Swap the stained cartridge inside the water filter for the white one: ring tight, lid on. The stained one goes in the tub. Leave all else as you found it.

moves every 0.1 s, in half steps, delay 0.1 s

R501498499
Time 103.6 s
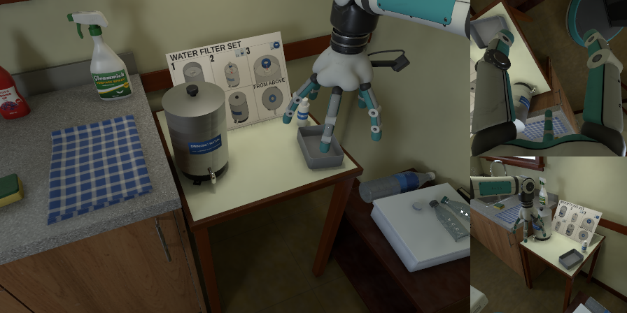C543 R547597376500600500416500446158t500410647i585472647m553573647r447573647l415472647e571526278

hold
R501500499
Re500488500
Re499480501
Re500476503
Re500476503
Re500472503
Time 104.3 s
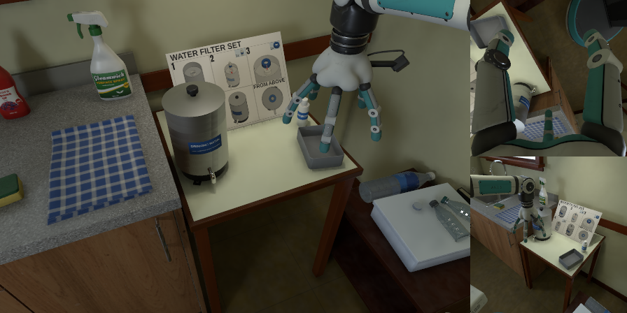C543 R547597376500600500416500446158t500410647i585472647m553573647r447573647l415472647e571522278

Re498468504
Re500464506
Re498460507
Re498460507
Re498460510
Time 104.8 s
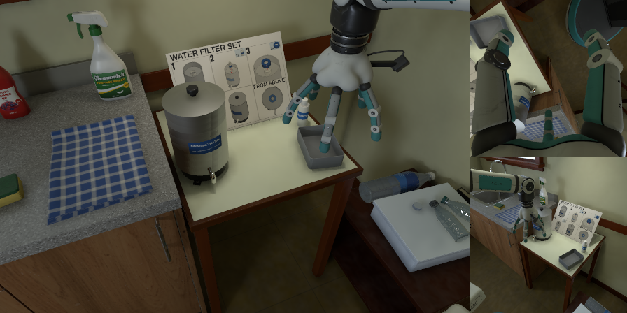C543 R547597376500600500416500446158t500410647i585472647m553573647r447573647l415472647e571514280

Re498460510
Re498460510
Re498460510
Re497460511
Re498460513
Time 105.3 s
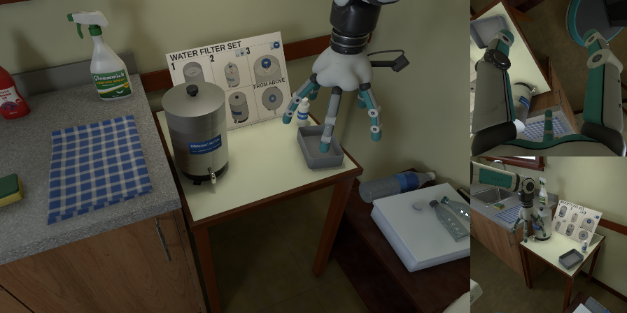C543 R547597376500600500416500446158t500410647i585472647m553573647r447573647l415472647e570503282

Re497462514
Re497462514
Re498466513
Re498472510
Re498478507
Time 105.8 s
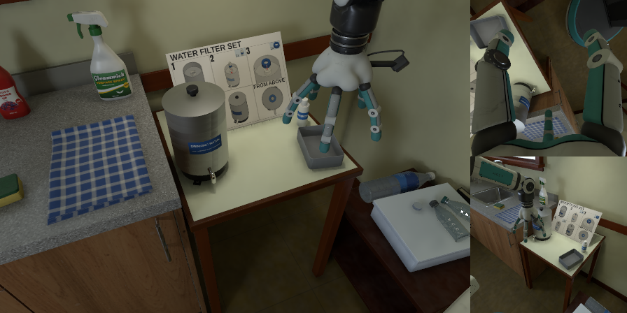C543 R547597376500600500416500446158t500410647i585472647m553573647r447573647l415472647e569493286

Re498482507
R503496497
Re500490503
hold
hold
